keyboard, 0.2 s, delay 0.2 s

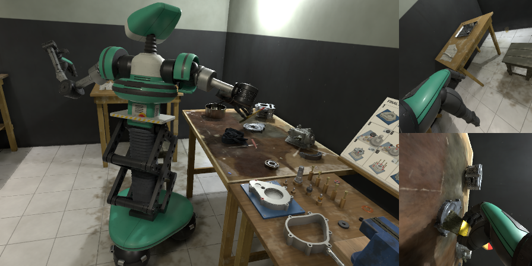R 324 493 1458, 60 67 -43, 59 -1 81, 37, tips 15 20 124, 21 71 125, 4 72 125, -12 66 122, -28 67 109. L -847 354 1665, 0 100 0, -27 0 -96, 96, tips 15 12 123, 21 -106 124, 4 -106 125, -13 -107 122, -28 -104 102. Base. Camera 581, 2 39 92, 100 -6 0

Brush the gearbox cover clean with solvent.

R> d8 f20 s5 x14 ring 0 1 1
